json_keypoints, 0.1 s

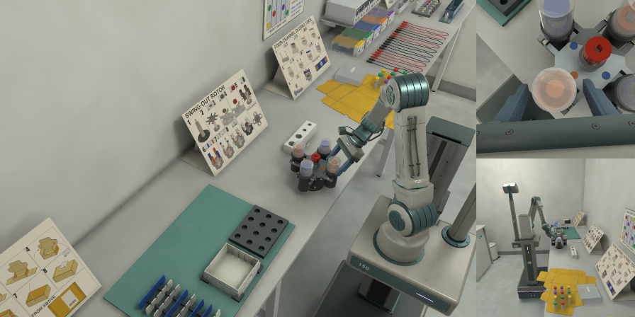R -131 -325 940, 41 -36 -84, -66 -75 0, 74. Base. Camera 1033 19 2083, -60 -41 -69, -56 83 -1
{"arm": {"points": [-180.3, -282.0, 1040.8, -99.7, -289.7, 940.4, -161.7, -360.5, 940.3]}, "base": [0.0, 0.0, 0.000]}

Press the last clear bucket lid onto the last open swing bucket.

{"arm": {"points": [-180.5, -282.0, 1058.4, -96.4, -285.9, 958.3, -165.0, -364.3, 958.0]}, "base": [0.1, 0.0, 0.000]}
